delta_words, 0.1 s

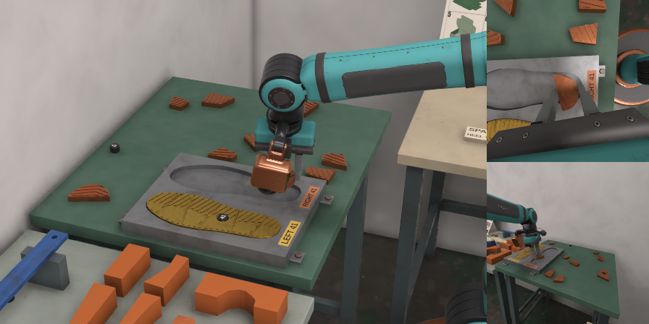R 76 855 1360, 4 98 21, 98 0 -18, 38. Camera 930, 0 52 85, 100 1 0

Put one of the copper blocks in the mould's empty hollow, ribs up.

R right 2 down 15 near 3 ccw 3 close 38
